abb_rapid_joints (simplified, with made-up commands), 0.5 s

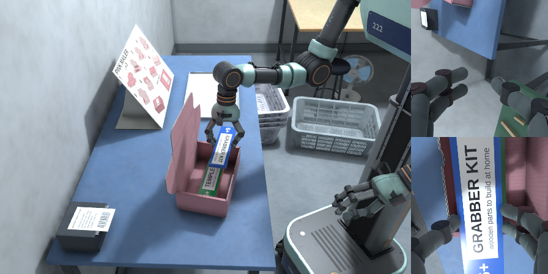R joints 17 -3 89 5 -100 39, 527 -188 122, 10 13 -99, 79 -61 0, 47, tips 0 -31 144, 12 33 146, -12 33 146. L joints -36 22 133 23 -45 -7, 397 225 185, 72 -26 -64, -61 22 -77, 28, tips 0 23 146, 12 -22 147, -12 -22 147. Torso joints 828. Base. Camera 897 583 877, -28 -71 -65, -92 39 -2
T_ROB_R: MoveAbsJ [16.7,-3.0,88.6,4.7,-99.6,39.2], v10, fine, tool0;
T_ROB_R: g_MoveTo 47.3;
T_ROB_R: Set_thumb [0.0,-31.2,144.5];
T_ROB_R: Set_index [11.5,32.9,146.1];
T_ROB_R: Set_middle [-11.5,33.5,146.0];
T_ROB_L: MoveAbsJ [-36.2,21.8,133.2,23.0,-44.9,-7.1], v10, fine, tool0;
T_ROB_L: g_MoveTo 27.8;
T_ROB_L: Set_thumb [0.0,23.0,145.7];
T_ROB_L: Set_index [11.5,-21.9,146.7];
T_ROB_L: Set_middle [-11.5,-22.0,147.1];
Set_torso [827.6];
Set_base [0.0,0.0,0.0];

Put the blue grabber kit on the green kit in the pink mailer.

T_ROB_R: MoveAbsJ [28.6,-8.6,70.0,-0.3,-92.3,40.5], v200, fine, tool0;
T_ROB_R: g_MoveTo 32.4;
T_ROB_R: Set_thumb [0.0,-1.8,133.6];
T_ROB_R: Set_index [11.5,6.9,139.1];
T_ROB_R: Set_middle [-11.5,7.5,139.1];
T_ROB_L: MoveAbsJ [-36.5,21.9,133.4,22.9,-44.7,-7.0], v10, fine, tool0;
T_ROB_L: g_MoveTo 27.9;
T_ROB_L: Set_thumb [0.0,23.6,145.7];
T_ROB_L: Set_index [11.5,-21.8,146.3];
T_ROB_L: Set_middle [-11.5,-22.1,147.0];
Set_base [0.2,0.0,0.0];
